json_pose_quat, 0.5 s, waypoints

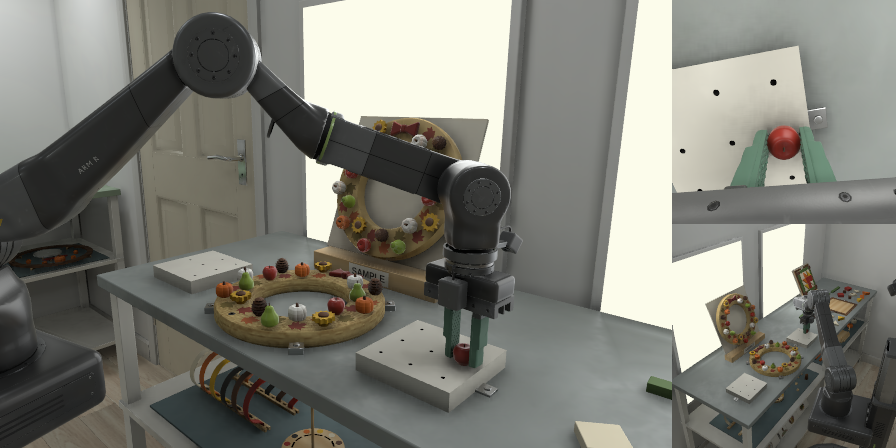R 374 -616 45, 0 0 -100, -33 -94 0, 28. Base. Camera -280 -783 384, 85 48 -23, 49 -87 0
{"arm": {"position": [0.374, -0.616, 0.045], "rotation": [0.000, -0.986, 0.166, 0.001], "gripper": 0.028}, "base": [0.000, 0.000, 0.000]}

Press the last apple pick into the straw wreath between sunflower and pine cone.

{"arm": {"position": [0.373, -0.595, 0.105], "rotation": [0.000, -0.986, 0.166, 0.000], "gripper": 0.017}}
